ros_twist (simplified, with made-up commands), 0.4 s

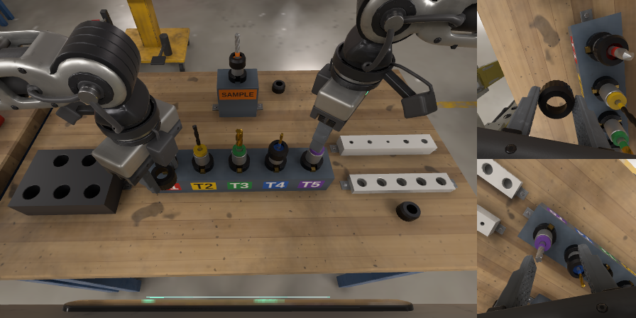R 370 -155 197, 0 0 -100, -78 63 0, 54. L 303 130 170, -1 0 -100, 90 -44 0, 41. Base. Head 0 57. Camera 110 0 518, 54 0 -84, 0 -100 0

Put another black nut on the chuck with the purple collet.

right_twist: {linear: {x: -0.029, y: -0.093, z: -0.034}, angular: {x: 0.01, y: -0.01, z: 0.73}}
right_gripper: {position: 0.054}
left_twist: {linear: {x: 0.102, y: -0.060, z: 0.109}, angular: {x: 0.00, y: 0.00, z: 0.71}}
left_gripper: {position: 0.031}
cmd_vel: {linear: {x: 0.000, y: 0.000}, angular: {z: 0.000}}
head: {pan: 0.00, tilt: 0.00}
